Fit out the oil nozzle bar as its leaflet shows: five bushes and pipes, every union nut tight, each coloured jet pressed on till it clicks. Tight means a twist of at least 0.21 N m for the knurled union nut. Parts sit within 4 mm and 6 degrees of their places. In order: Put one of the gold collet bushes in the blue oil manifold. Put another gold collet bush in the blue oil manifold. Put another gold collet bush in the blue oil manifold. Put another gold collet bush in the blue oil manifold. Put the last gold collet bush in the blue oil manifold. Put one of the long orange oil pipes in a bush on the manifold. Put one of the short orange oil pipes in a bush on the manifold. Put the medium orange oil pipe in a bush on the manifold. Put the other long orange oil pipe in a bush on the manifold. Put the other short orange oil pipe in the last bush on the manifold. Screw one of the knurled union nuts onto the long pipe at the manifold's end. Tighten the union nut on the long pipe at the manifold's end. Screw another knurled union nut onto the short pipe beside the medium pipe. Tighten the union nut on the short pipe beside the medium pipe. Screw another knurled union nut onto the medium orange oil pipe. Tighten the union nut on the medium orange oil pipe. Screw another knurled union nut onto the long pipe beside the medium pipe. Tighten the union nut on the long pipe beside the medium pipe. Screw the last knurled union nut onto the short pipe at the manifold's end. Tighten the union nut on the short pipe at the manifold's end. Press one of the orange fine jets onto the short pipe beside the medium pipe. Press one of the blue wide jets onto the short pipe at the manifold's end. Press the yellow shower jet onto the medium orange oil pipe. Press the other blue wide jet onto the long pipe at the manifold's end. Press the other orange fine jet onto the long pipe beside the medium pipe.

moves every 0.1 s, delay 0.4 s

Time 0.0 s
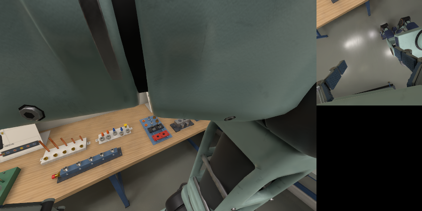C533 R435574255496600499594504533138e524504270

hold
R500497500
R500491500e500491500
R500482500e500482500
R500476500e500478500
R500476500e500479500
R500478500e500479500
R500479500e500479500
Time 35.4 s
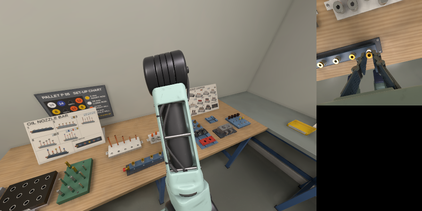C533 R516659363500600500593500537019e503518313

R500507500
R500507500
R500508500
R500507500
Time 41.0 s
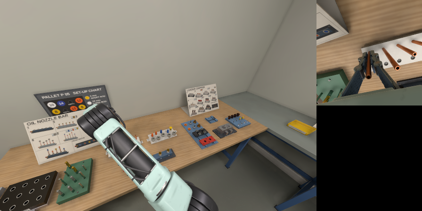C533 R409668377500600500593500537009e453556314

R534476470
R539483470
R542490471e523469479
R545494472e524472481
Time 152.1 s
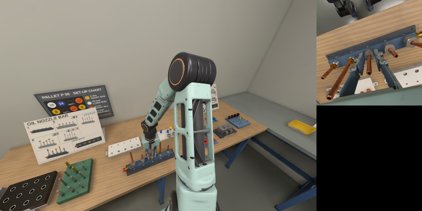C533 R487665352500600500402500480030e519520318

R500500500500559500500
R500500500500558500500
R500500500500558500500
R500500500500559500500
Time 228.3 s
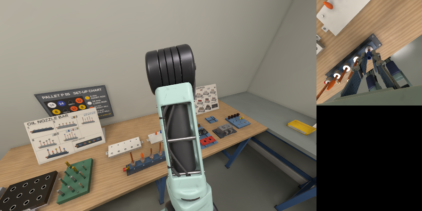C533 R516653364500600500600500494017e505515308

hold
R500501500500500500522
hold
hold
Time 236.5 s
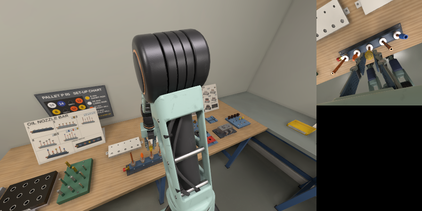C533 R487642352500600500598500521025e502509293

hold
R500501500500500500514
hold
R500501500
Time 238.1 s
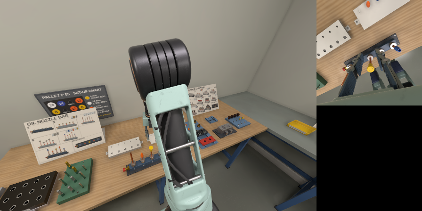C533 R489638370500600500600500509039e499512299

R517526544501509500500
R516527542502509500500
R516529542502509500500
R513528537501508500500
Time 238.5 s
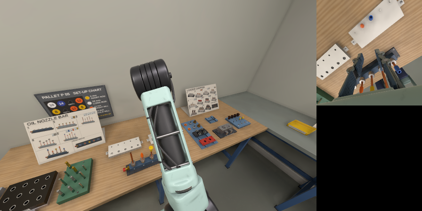C533 R496647391500600499600500495039e495524318

R509524529501507500500
R505516519502504500500
R502507508
hold
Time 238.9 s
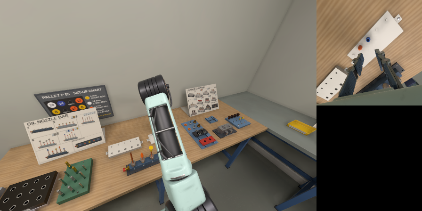C533 R503659409500600499598500482039e495539334

hold
R500508500500500500491
R500517500
R500521500
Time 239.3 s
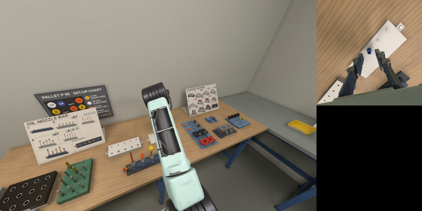C533 R505665415500600500597500477039e497548341

R500518500
R500514500
R500509500
R500505500
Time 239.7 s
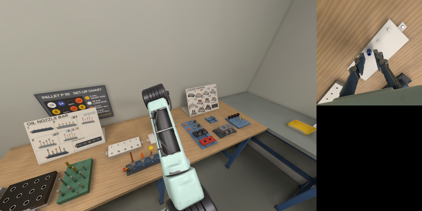C533 R505670415500600500597500477030e497550342

hold
hold
hold
R500500500500500500470
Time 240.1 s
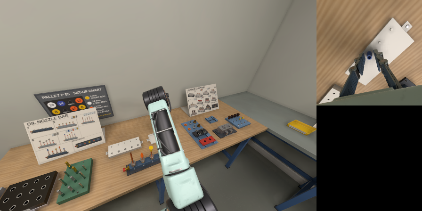C533 R505675415500600500597500477030e497554344

hold
hold
hold
hold
hold
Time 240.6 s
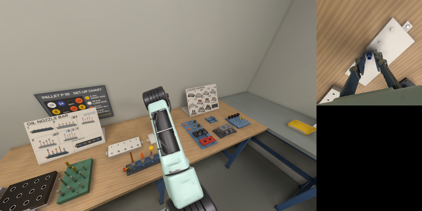C533 R505675415500600500597500477022e497554345

R500494500
R500484500
R497475495
R490470486
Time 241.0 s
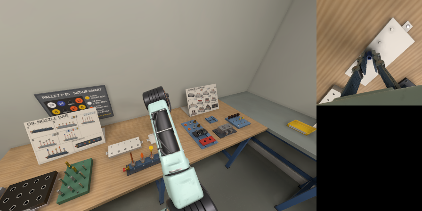C533 R505675415500600500597500477017e497554345

R481468475500500500500
R475470467
R472472462e484469466
R471474460e485471465
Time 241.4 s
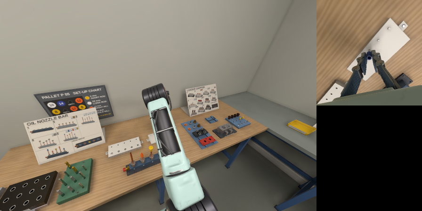C533 R504668414500600500597500477017e497550342

R470475459e488472464
R471477459
R471479459
R471480458
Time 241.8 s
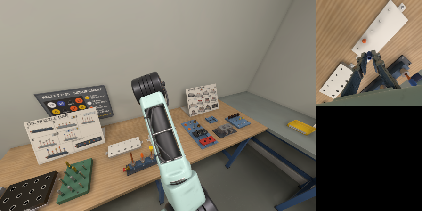C533 R493654400499600501597501477017e492535329

R471480458
R471480457
R472482456
R473483455
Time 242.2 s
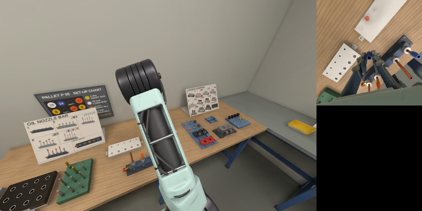C533 R481645382500600501597500477017e488523313

R474485455
R476486454
R481491457
R490499467
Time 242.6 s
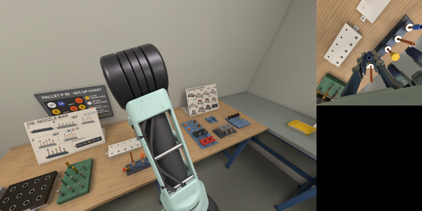C533 R468636362500600501597500477017e489515297

R496503479
R499502492
hold
hold
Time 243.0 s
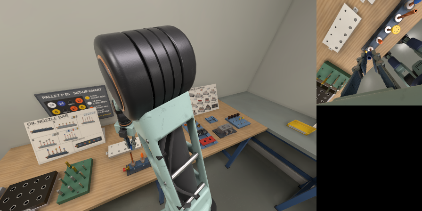C533 R459632344500600501597500477017e495509284

R500502500
R500505500
R500507500
R500506500
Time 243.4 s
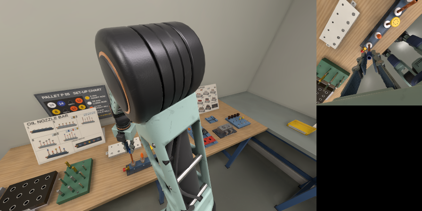C533 R459632340500600500597500477017e497508282

R500507500
R500508500
R500510500
R500510500
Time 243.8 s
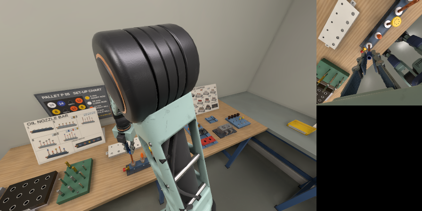C533 R459634340500600500597500477017e495509283

R500509499
hold
R501503499
R501501500
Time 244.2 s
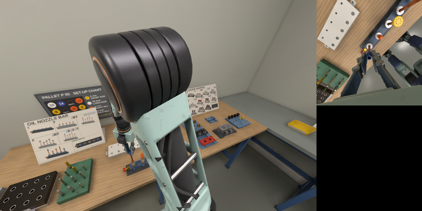C533 R458637341500600500597500477017e494509284

R500501500
hold
hold
R500501500500500500513
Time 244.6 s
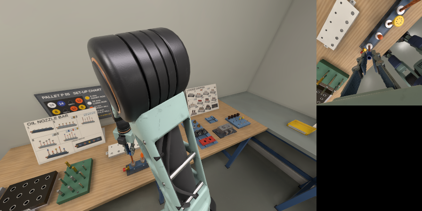C533 R459637340500600500597500477017e493509284

hold
hold
hold
hold
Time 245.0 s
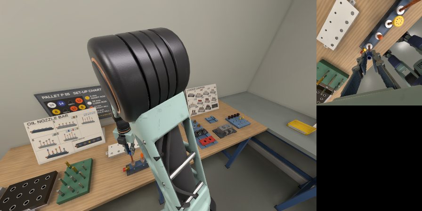C533 R459637340500600500597500477017e493510284

hold
R500494500
R500483500
R502481506
R506490517
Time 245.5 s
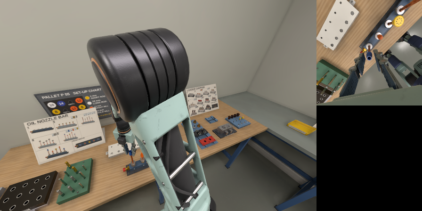C533 R459638340500600500597500477030e493510284

R511503530500499500500
R517511541500498500500
R521515546500496500500
R524518548500494500500
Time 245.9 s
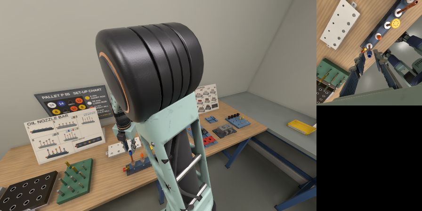C533 R459632342500600500597500477030e496508283

R524519547501492500500e487518535
R524520546501492500500
R524520546501492500500
R524521547501492500500
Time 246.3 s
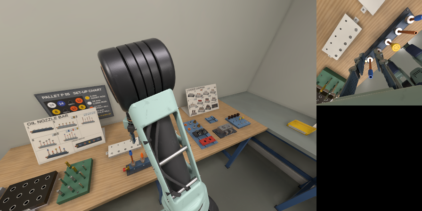C533 R467637360500600499598500482030e491512292

R524521546501492500500
R524522544501492500500
R524523544501492501500
R523524544501492501500
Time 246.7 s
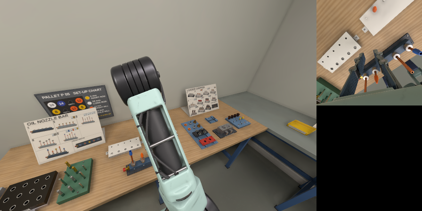C533 R478646380500600499600500494030e487521309

R520523539501493500500
R516522530502494500500
R509516518502496500500
hold
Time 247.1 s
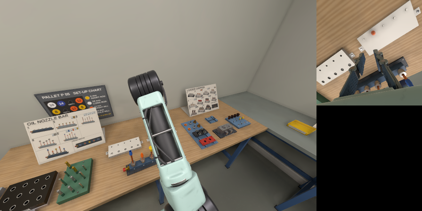C533 R488655400499600499600501506030e490533327

R500501502
R500499500
hold
R499505500
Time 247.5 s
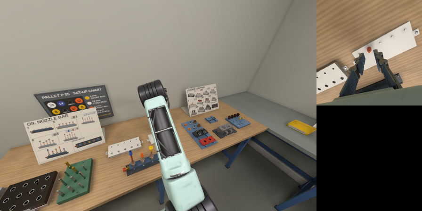C533 R494664411499600499599501513030e494545338

R499515500
R499522500
R500521500
R500518500
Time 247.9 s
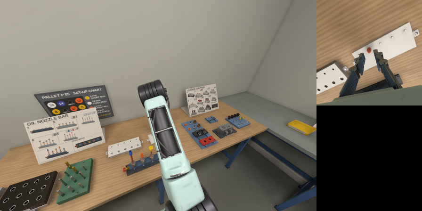C533 R494664411500600500599500513030e494544338

R500513500
R500508500
hold
R500500500
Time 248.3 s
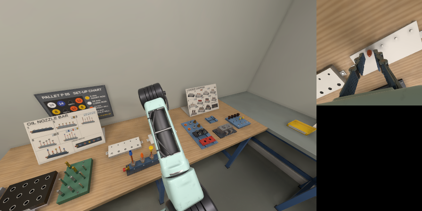C533 R494673411500600500599500513030e493550341

R500500500
hold
R500500500500500500470
hold
hold
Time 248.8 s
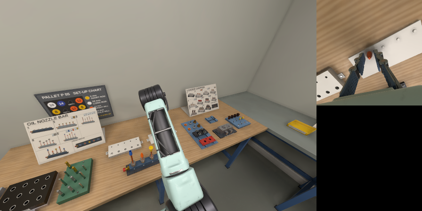C533 R494675411500600500599500513030e493551342

hold
hold
hold
R500495500
R500485500
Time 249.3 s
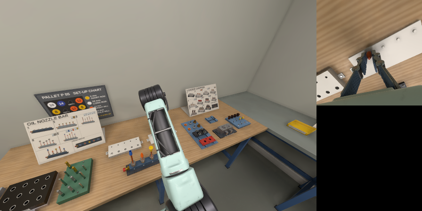C533 R494675411500600500599500513017e493551342

R501475496
R502468489
R502464480
R503463471e499466471
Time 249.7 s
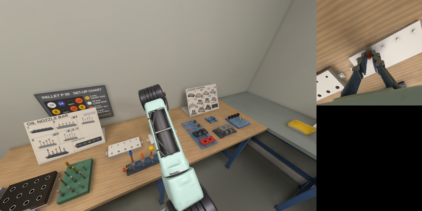C533 R494674411500600500599500513017e493550341

R504463465
R505465462
R506466460
R505469458
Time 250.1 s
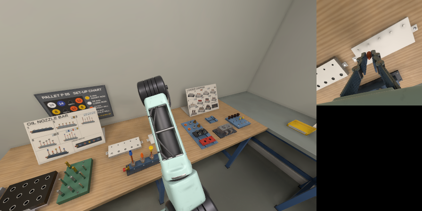C533 R495659405499600501599500513017e494540334

R505471457
R506472456
R507475455
R508479453
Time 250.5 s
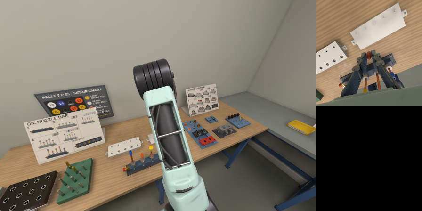C533 R497644388499600502599501513017e496524318

R508489459
R507500470
R504506483
R501504493
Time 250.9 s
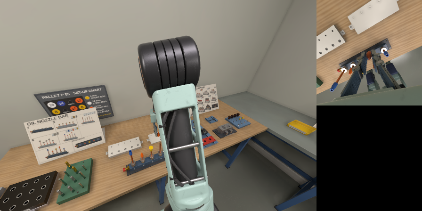C533 R499633369499600502599500514017e503512300

hold
R500500500
hold
hold
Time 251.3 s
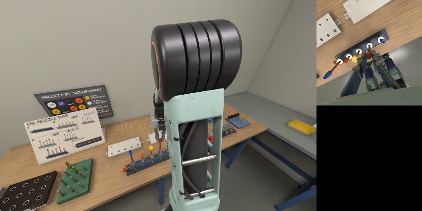C533 R502632358500600501599500514017e509507289

R501503501
R501505501
R500506500
R500506499
R500507500
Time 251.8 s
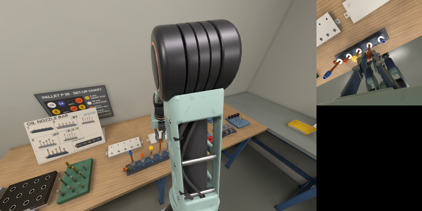C533 R502632358500600500599500514017e509507289

R500508500
R500510500
R500511500
hold
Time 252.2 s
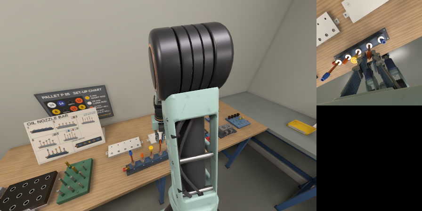C533 R502635358500600500599500514017e508508290

hold
R500503499
R500502499
R500501500
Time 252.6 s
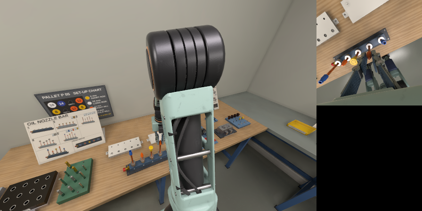C533 R502637358500600501599500513017e507509293

hold
hold
R500501500500500500533
hold
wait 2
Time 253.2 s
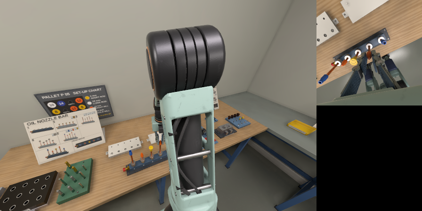C533 R502637358500600500599500513017e507508292

hold
hold
R500494500
R500483500
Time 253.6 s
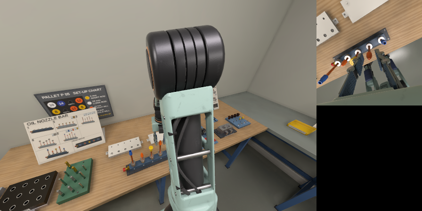C533 R502638358500600500599500513045e507509292

R501472498
R502463494
R505460487
R509461479
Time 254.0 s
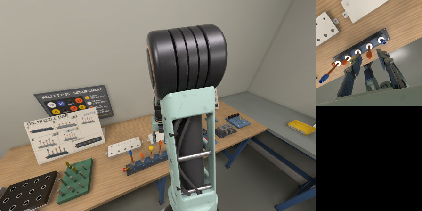C533 R502636358500600500599500513050e507508292

R510467476
R508475479
R505484486
R503493493
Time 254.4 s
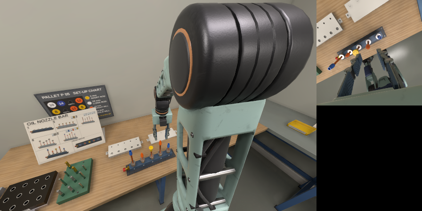C533 R504618352500600501599500513050e518504276

hold
hold
hold
hold
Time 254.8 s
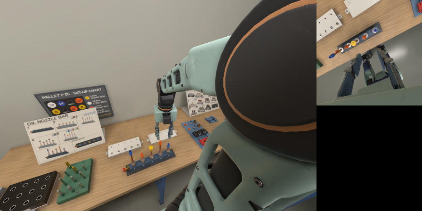C533 R506610346500600501599500514050e524504268

hold
hold
hold
hold
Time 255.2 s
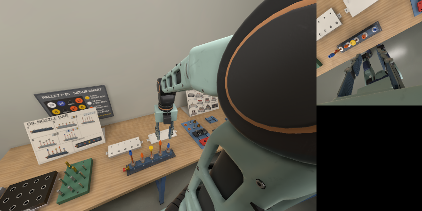C533 R507610346500600501599500514050e525504267

hold
hold
hold
hold
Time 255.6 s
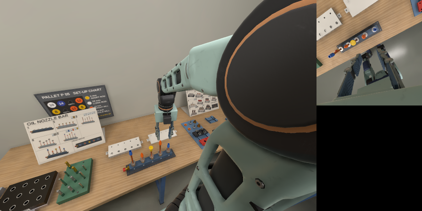C533 R507610346500600501599500514050e525504267

hold
